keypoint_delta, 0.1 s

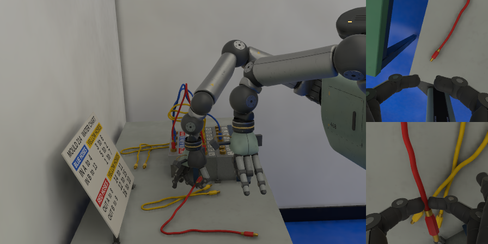R 7 673 1395, 0 100 1, -78 -1 62, 2, tips 0 -12 129, 23 75 146, 0 8 132, -23 83 144. L 139 531 1125, -4 100 -6, -20 5 98, 17, tips 0 18 129, 23 -103 129, 0 -16 131, -23 -101 131. Base. Camera 726, -2 30 95, 100 5 0

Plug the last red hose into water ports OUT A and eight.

R500500500496500504503500498t500508495i500501499m500485490r500504497 L483541540516501507517501498t500500500i500501501r500498498 B500500500
